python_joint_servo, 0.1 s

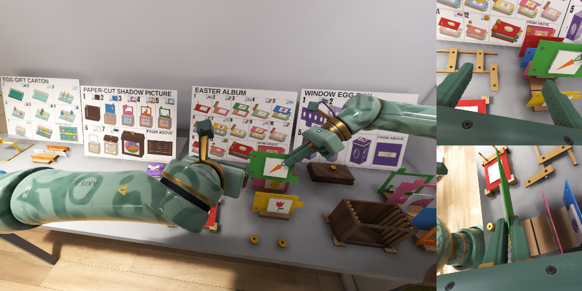R joints 33 97 -32 111 -57 71 -71, 413 -343 180, 16 74 -65, 80 -48 -35, 6. L joints 95 3 -87 119 61 -95 -75, 431 -156 215, 61 -55 -57, -67 -74 0, 90. Torso joints 261. Base. Head -22 39. Camera 178 -33 507, 72 -29 -63, -38 -93 0
right.servo_j([0.579, 1.699, -0.561, 1.935, -0.997, 1.240, -1.246])
right.gripper.move(0.006)
left.servo_j([1.661, 0.060, -1.519, 2.078, 1.072, -1.654, -1.312])
left.gripper.move(0.090)
torso.move(0.261)
base.move(0.000, 0.000, 0.000)
head.move(-0.388, 0.680)

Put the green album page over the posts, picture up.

right.servo_j([0.566, 1.563, -0.496, 1.893, -1.072, 1.346, -1.101])
right.gripper.move(0.000)
left.servo_j([1.661, 0.060, -1.519, 2.078, 1.072, -1.652, -1.313])
head.move(-0.387, 0.680)
